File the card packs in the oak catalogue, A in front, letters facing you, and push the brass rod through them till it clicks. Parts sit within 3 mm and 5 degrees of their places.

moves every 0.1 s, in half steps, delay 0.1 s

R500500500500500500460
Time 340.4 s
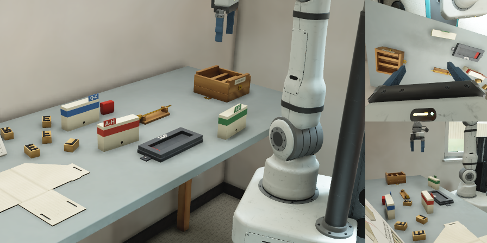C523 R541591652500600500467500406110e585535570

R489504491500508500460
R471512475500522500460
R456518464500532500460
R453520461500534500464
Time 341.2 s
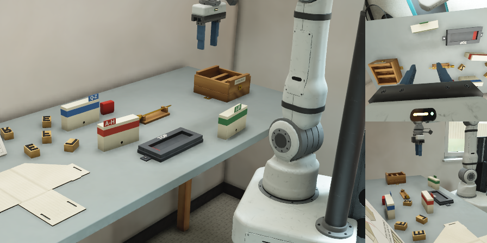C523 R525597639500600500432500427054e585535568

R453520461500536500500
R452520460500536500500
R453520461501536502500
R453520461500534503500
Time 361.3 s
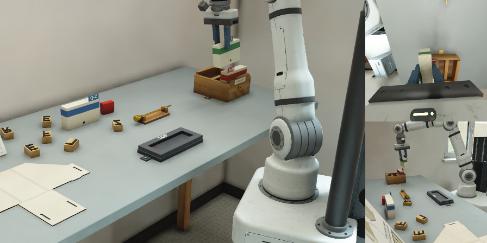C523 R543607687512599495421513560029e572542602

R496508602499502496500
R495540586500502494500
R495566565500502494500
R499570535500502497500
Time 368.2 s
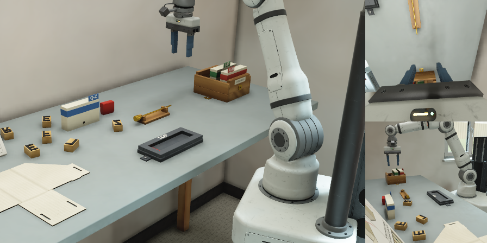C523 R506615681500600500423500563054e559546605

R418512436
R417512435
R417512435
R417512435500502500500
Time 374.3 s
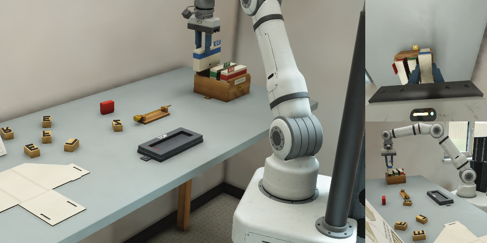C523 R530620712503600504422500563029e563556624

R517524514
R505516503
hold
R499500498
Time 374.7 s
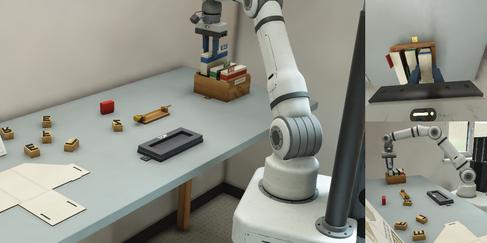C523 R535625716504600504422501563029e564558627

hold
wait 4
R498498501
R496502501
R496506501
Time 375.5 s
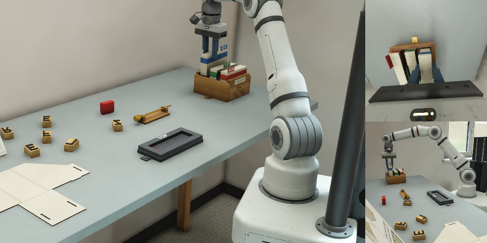C523 R535625716504600504422500563029e564558627

R497508500
R497508500
R497508500
R498508501498500501500
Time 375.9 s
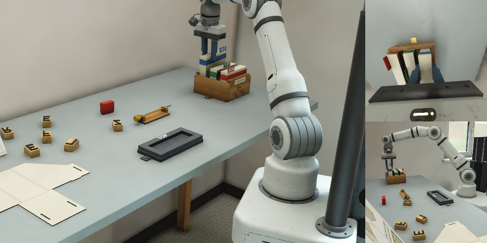C523 R534627716504600504422501563029e564558627

R503510503497500503500
R503510503497500503500
R503508503497500503500
R501508502497500503500
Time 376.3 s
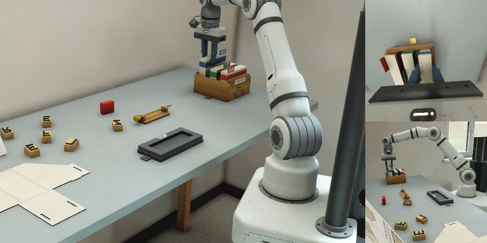C523 R534629717503600502422501563029e564559629

R501510502
R500510500498500501500
R500508500
R500508500
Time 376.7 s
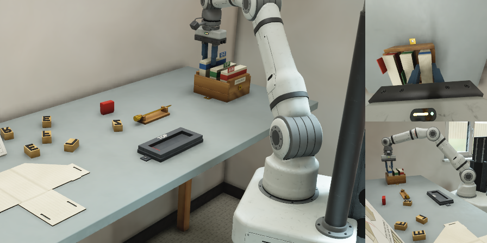C523 R534632717501600500422501563029e564561630

R502510499
R502510499
R500510500
R500510500
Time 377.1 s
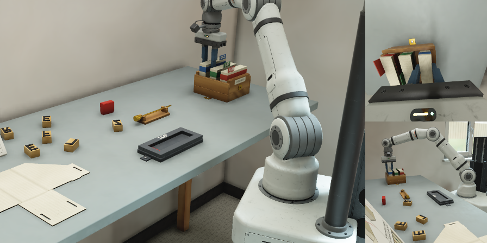C523 R535634717501600500422501563029e564561630

R500510500
R502506499
hold
hold
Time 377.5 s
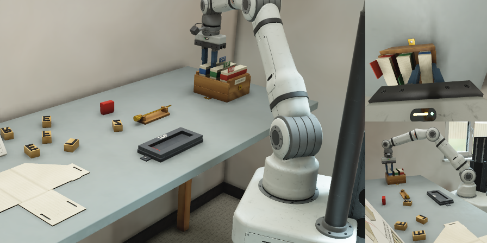C523 R535636717500600500422500563029e564561631

hold
R500502500500500500510
R500502500500500500507
hold
hold
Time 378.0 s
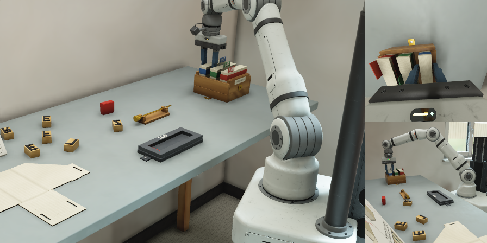C523 R535636717500600500422500563039e564561631

hold
hold
R500470500
R497440497500500500508
R491416487503500497500
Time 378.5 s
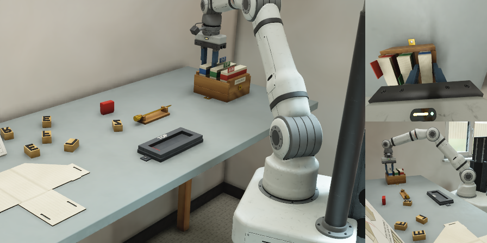C523 R534634717500600500422500563036e564561630

R481412472508500493500
R467428449511500491500
R455452433512500490500
R446482423512498490500
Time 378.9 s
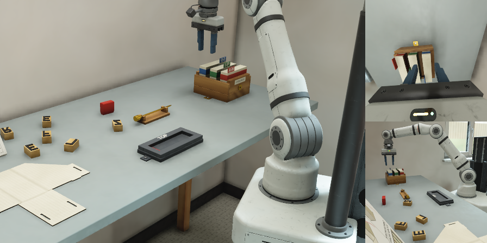C523 R529616709505600506422500563044e562552618

R445502418513498491500
R446516417513500491500
R446520417512500490500
R445524418512500490500
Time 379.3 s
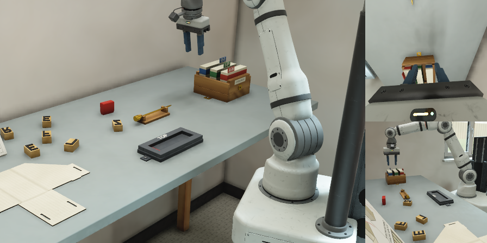C523 R517617691513598516422500562044e560546604

R445524418512500490500
R446524420512500490500
R446524420512500490500
R446524417513500491500
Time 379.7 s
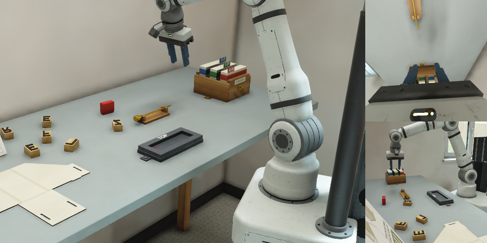C523 R505622674521594526422501562044e556544595

R446522417513500491500
R446522420512500490500
R446524420512500490500
R445524418512500490500
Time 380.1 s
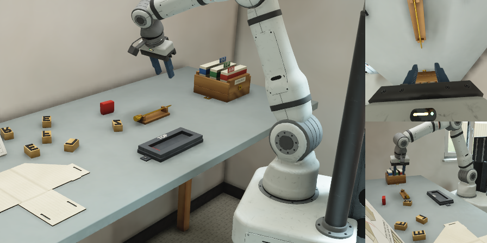C523 R494626658527590534422500562044e552544590

R446522417511500491500
R446524420511500491500
R446526420512500490500
R447532421512500490500
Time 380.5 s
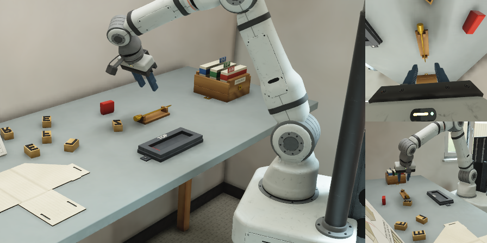C523 R482632640534584542422500563044e542547584

R451536426513500491500
R467538447510500494500
R482538470
R496530493
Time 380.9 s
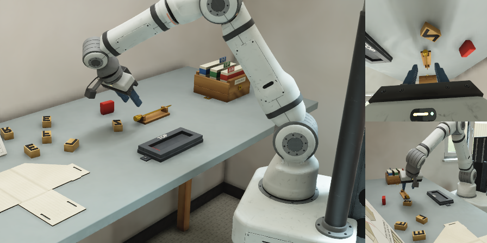C523 R472640624540577550422500563044e529554578

R501518502
R503506503
R501502502500500500500
hold
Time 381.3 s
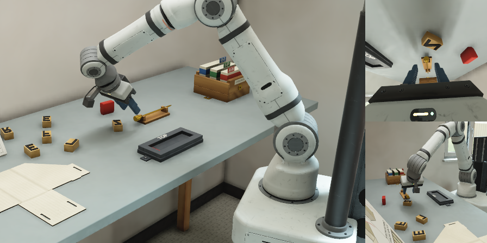C523 R472644624540577550422500563044e528554579

hold
R500498500
hold
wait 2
R509518511500500500486
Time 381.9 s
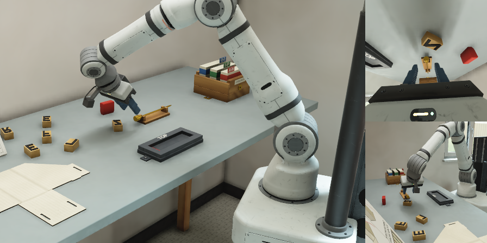C523 R472644624540577550422500563044e528554579

R517536522502502499500
R518544527
R516540521
R510526512
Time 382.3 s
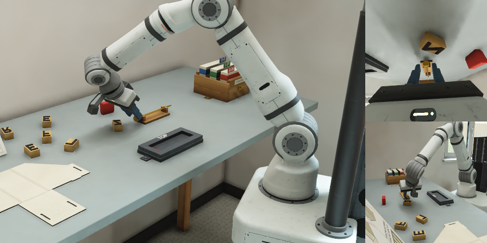C523 R475652629541576550423500563030e526556581

R505512506
hold
hold
R502500499500500500478
hold
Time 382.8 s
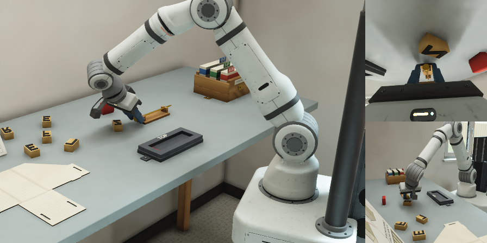C523 R476654630541576550423500563030e526556582

hold
hold
hold
hold
